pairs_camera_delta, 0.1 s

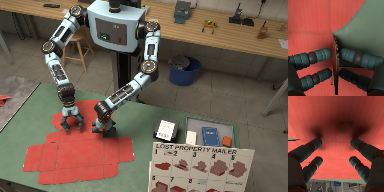R -390 172 1216, 4 92 40, 98 -11 17, 46, tips 19 -31 131, 19 32 131, -19 33 131, -19 -33 131. L -221 191 1212, -13 57 81, 98 -3 18, 10, tips 19 12 110, 19 -14 109, -19 -14 109, -19 13 109. Base. Camera 1882, 5 -67 -74

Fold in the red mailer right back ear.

R: position x=-17 y=-59 z=-2 rotation rx=+1.1 ry=-5.1 rz=-1.1 grip=-3 thumb thumb_x=+0 thumb_y=+0 thumb_z=-1 index index_x=+0 index_y=-2 index_z=+0 middle middle_x=+0 middle_y=+0 middle_z=+0 ring ring_x=+0 ring_y=-1 ring_z=+0 | L: position x=-1 y=+0 z=+0 rotation rx=+0.0 ry=+0.0 rz=+0.0 grip=-10 thumb thumb_x=+0 thumb_y=-6 thumb_z=+0 index index_x=+0 index_y=+5 index_z=+0 middle middle_x=+0 middle_y=+5 middle_z=+0 ring ring_x=+0 ring_y=-5 ring_z=+0 | base forward=+0 left=+0 turn_left=+0.0
